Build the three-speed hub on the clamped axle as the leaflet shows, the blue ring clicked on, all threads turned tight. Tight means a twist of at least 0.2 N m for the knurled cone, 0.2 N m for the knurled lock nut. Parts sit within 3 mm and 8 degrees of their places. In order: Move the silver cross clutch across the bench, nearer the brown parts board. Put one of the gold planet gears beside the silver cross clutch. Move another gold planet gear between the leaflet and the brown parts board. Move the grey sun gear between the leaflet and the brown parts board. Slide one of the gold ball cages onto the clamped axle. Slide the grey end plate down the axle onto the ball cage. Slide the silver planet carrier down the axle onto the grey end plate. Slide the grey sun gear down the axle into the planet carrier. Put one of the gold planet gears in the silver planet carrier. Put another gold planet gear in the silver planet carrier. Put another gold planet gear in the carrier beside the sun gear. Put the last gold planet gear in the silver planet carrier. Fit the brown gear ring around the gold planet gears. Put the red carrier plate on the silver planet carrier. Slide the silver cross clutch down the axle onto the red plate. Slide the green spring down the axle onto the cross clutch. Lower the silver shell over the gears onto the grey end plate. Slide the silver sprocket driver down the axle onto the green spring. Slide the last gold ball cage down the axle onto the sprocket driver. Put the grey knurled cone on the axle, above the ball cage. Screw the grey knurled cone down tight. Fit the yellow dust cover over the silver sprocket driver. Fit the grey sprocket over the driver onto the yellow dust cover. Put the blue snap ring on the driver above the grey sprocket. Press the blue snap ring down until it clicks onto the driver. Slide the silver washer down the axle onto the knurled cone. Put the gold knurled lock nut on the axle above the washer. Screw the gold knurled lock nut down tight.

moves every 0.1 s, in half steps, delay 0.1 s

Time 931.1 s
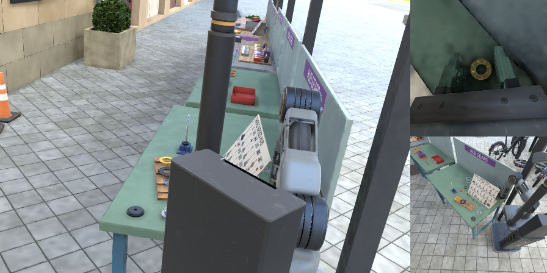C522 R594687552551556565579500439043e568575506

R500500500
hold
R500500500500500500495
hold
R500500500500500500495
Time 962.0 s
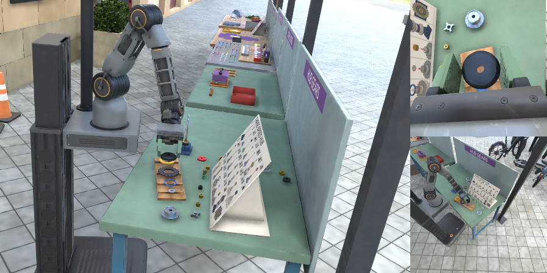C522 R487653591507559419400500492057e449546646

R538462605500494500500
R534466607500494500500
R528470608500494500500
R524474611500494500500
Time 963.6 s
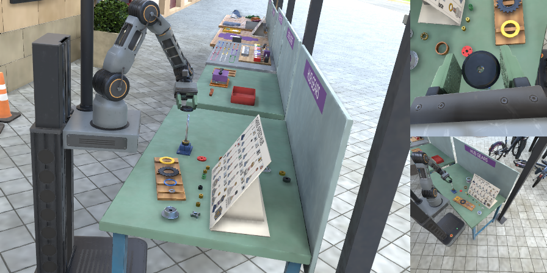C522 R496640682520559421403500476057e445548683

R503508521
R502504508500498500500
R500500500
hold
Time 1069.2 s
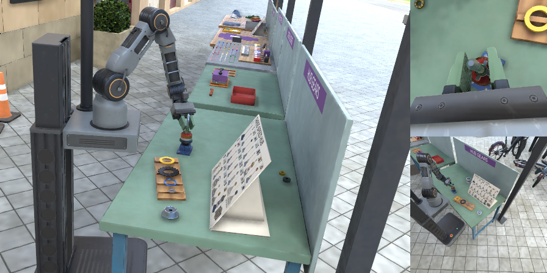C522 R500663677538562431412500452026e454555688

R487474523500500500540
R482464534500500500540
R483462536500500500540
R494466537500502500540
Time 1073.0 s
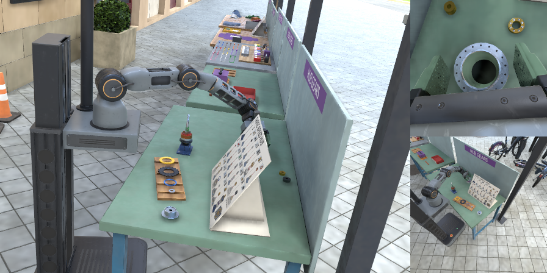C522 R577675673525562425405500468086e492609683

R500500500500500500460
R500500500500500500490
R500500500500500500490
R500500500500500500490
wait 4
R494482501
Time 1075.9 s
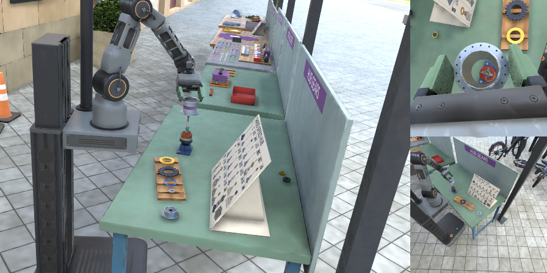C522 R499636676525561425405500468079e441545675

R499584502
R499560502
R500540500
R500520500
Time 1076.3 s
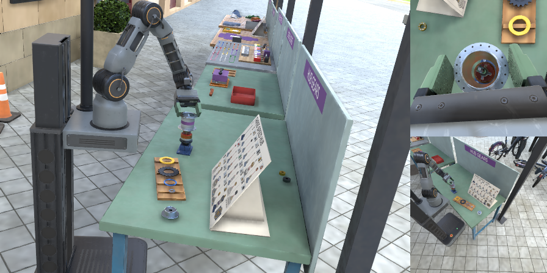C522 R499650676525562425405500468079e449550682

hold
hold
hold
R500508500
R500518500
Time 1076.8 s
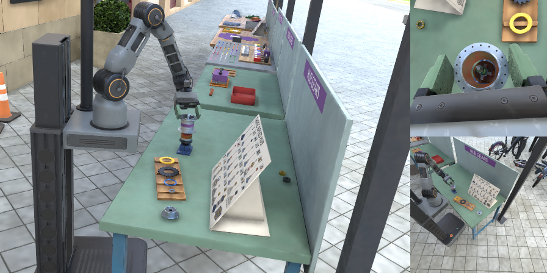C522 R499651676525562425405500468079e450550683

R502520501
R502514501
R500512500
R500512500
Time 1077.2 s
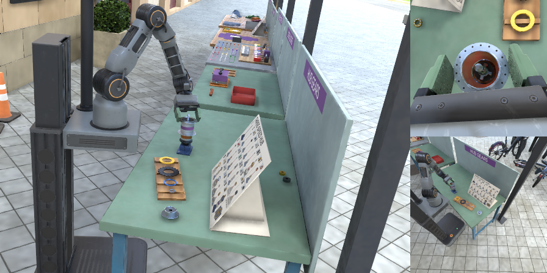C522 R499654676525562425405500468079e452552685

R500520500
R500526500
R500526500
R500518500
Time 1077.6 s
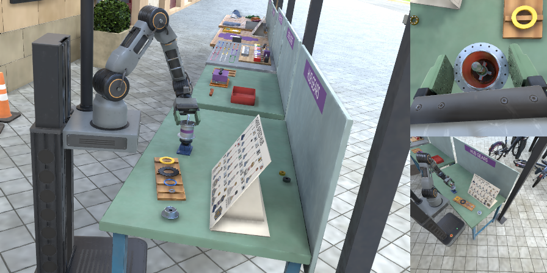C522 R499659676525562425405500468079e455555687

R500510500
hold
hold
hold
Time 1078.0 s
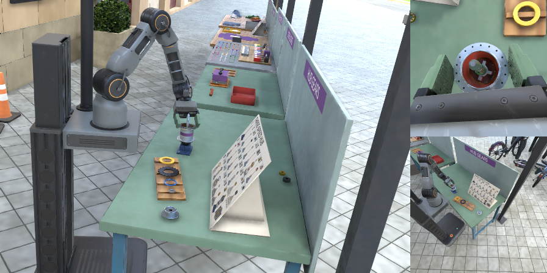C522 R499661676525562425405500468079e456555688

R498498499500500500511
hold
R500500500
hold
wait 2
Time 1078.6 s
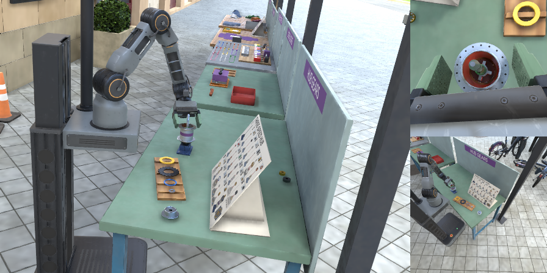C522 R499661676525562425405500468090e456555688

R497492508
R493480522
R489468531500500500465
R488462535
R493460522
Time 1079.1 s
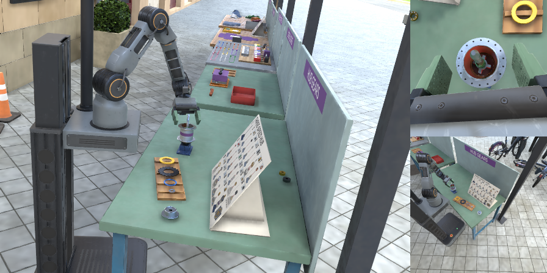C522 R497656681525562425405500468090e451553688

R501462496
R511462462
R520460434500502500500
R522462414
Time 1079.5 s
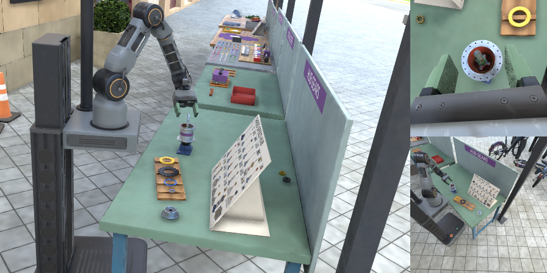C522 R499648678525562425405500468061e447548681

R519472397498502499500
R513486388498502499500
R505500385
R501510385500502500500
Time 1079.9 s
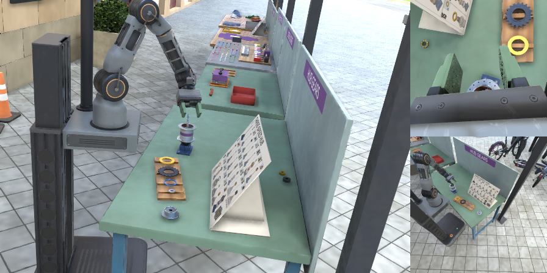C522 R502643657524562425405500470055e445545669

R495516386
R493520386500502500500
R491524388
R490528387497502501500
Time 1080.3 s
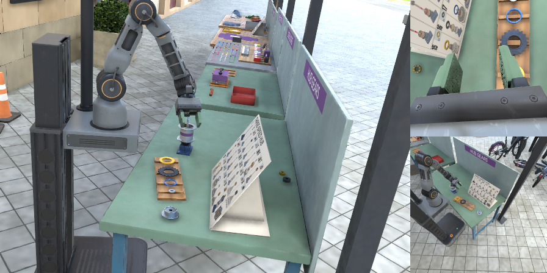C522 R502647633523562425404500471055e446544661

R490530387498502499500
R489532388500502500500
R486532389500502500500
R486534389500502500500
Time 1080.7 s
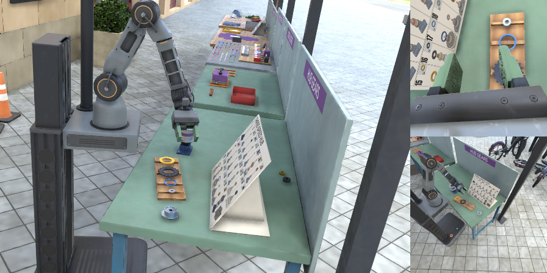C522 R500653609521562424404500473055e452547651

R486534389500502500500
R487534390500502500500
R487536390498502499500
R487538390498502499500
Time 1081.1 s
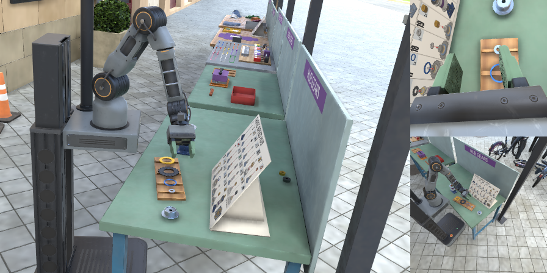C522 R497660586520562424403500474055e457552637

R486538389500502500500
R485538391500502500500
R486540392500502500500
R489542398
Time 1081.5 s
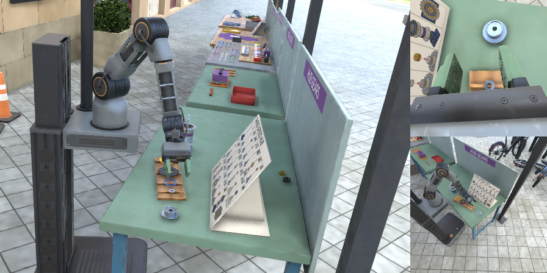C522 R494667563519561423403500476055e459560622

R490542408500502500500
R491538428
R494534452
R498524474
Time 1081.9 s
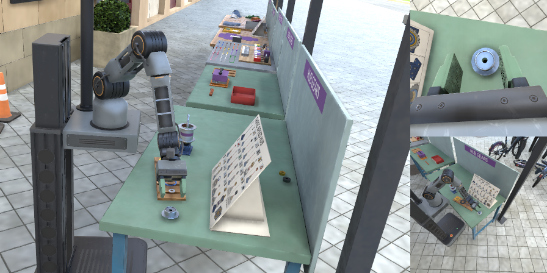C522 R493675546518561423403499477055e459569611

R500512490
hold
hold
R503516499
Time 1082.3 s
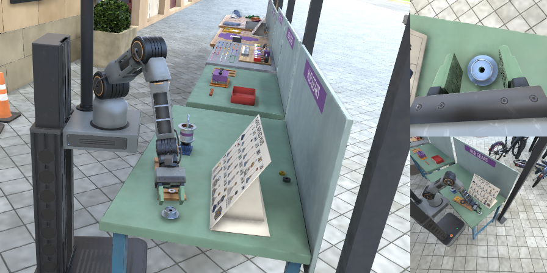C522 R492678544518561423403500477055e459570610

R504532498
R501538498501500498500
R500530500
R500516500
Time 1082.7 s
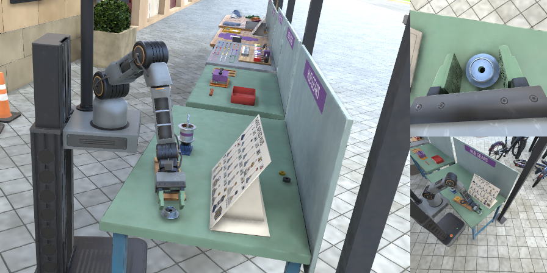C522 R493684543519562423403500477055e461575607

hold
hold
R499500502500500500494
hold
R500500500500500500494
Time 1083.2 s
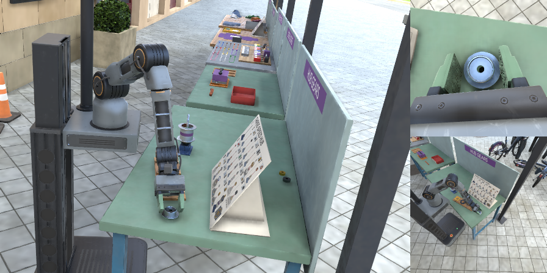C522 R493685543519561423403500477055e462576607

hold
R500500500500500500494
R500502500500500500494
hold
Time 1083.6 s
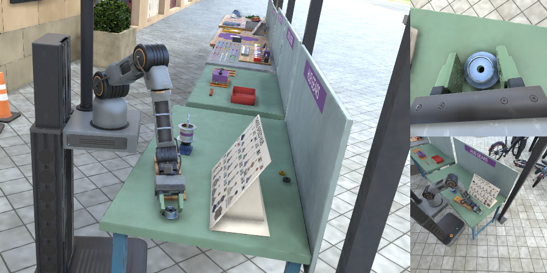C522 R493685543519561423403501477043e462576606

R500500500500500500494
hold
R500498500500500500494
hold
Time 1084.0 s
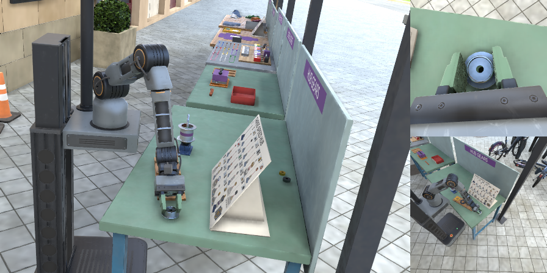C522 R493685543519562423403501477039e462576606

R500498500500500500494
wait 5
R500484510
R503466521
R505452542
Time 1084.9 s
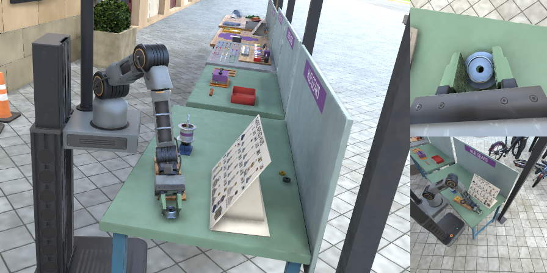C522 R493683544519562424403500477038e461573609

R508448563
R510446584
R511448597
R513452603
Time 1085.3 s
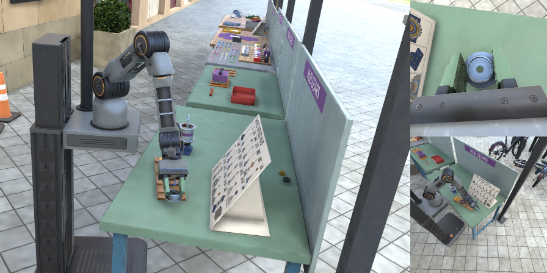C522 R494672559519562423403501477038e460562621

R513456603
R513460603
R513460605
R513462605
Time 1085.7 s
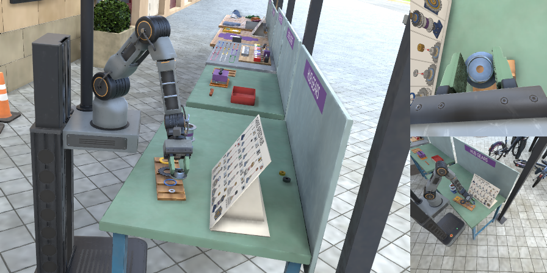C522 R496664577519561423403500477038e459555632

R513462605
R513464605
R515466607
R514466608
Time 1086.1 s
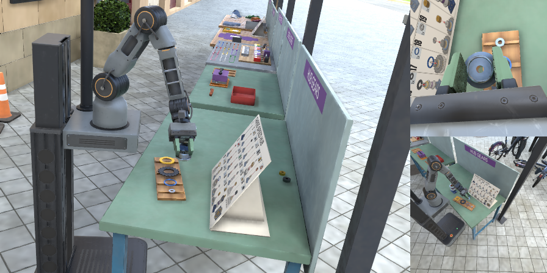C522 R499655602519561423403500477038e453548650

R512466607
R512466607
R512468607
R511468609
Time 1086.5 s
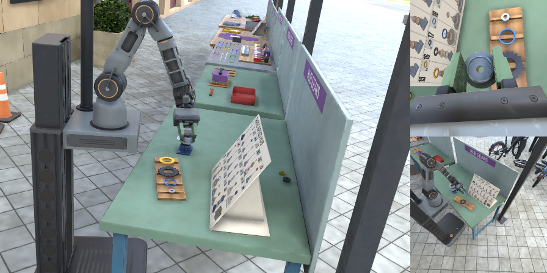C522 R501648625519561423403500477038e447545660

R508468609
R508468609
R506470608
R504474612
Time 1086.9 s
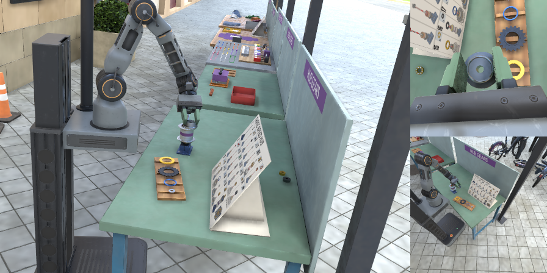C522 R502642647519561423403501476038e444544668

R500476611
R493480611
R485486608
R480496600
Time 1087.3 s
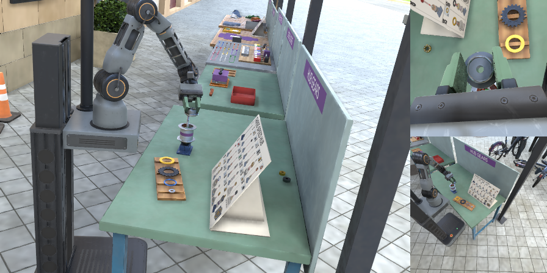C522 R501637670519561423403500476038e443545676

R479502585
R484510559
R489514534
R495512514
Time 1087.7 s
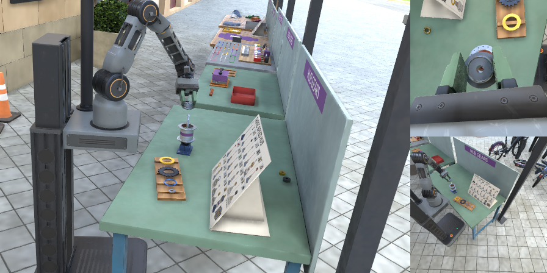C522 R497638685519561423403500476038e444548682

R499504504
hold
hold
R505500486
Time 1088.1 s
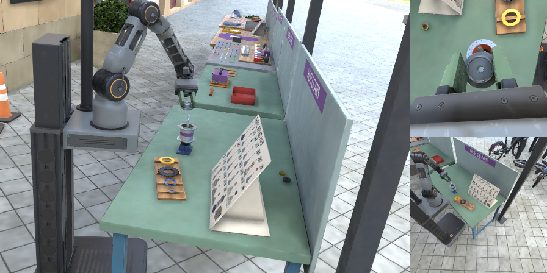C522 R496639686519561423403500477038e445548683

R507500468501500503500
R510502456
R510506456
R508510467
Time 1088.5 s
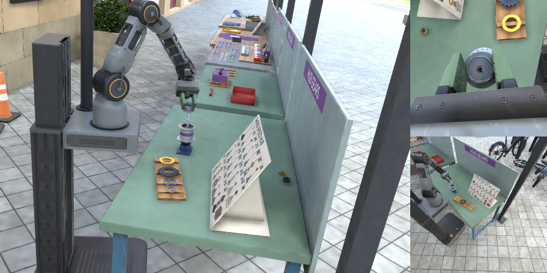C522 R499640679518562423403499477038e445547679

R505514482
R502516494
R501518498
R500526500
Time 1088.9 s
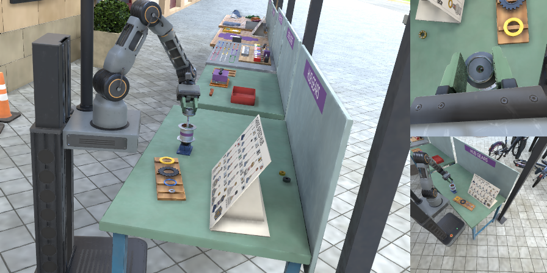C522 R499643676518562423403499477039e447548680

R500536500
R500542500
R500544500
R500534500
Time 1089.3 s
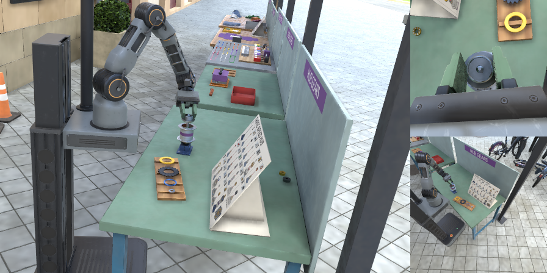C522 R499652676518562423403499477038e452552684

R502522501
R500514500
R500512500
R500508500
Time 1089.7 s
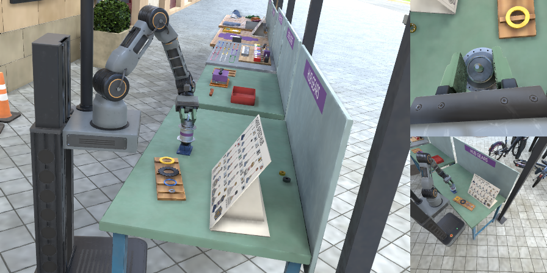C522 R499656676518562423403499477038e454554685

hold
hold
R500500500500500500511
hold
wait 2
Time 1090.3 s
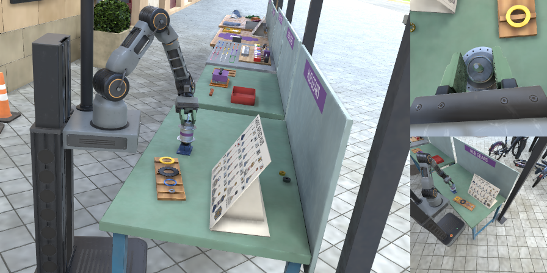C522 R499656676518562423403499477044e454554686

hold
hold
R502498501
R498488511
R495476525500500500497
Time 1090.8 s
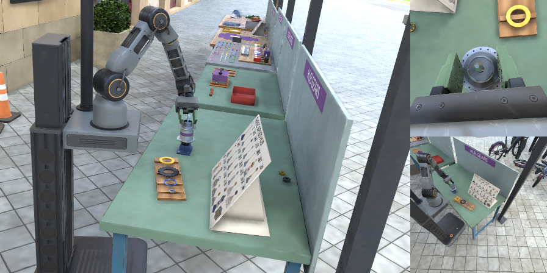C522 R499655677518562423403499477049e454553686

R496460541
R506454548
R541464535
R578482514
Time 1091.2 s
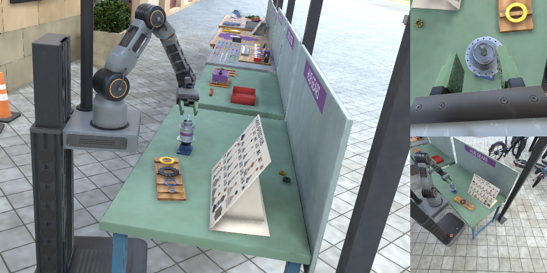C522 R501647686518562424403499476046e451552686

R598504487
R597522467
R590536452
R585542446
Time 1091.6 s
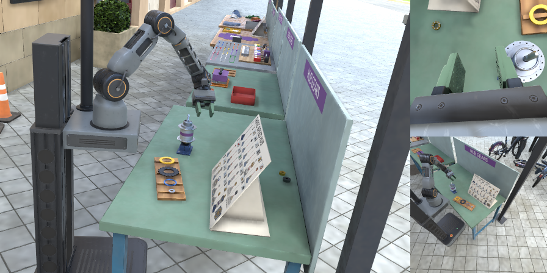C522 R521650681517562423403499477046e463559686

R580544443
R576546441
R576548438
R576550438
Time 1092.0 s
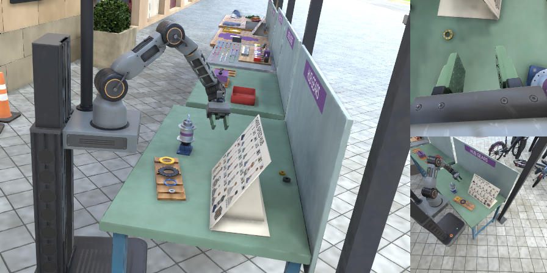C522 R538660669517562423403499477046e475569682

R573550438
R571552437
R570554439
R569556441
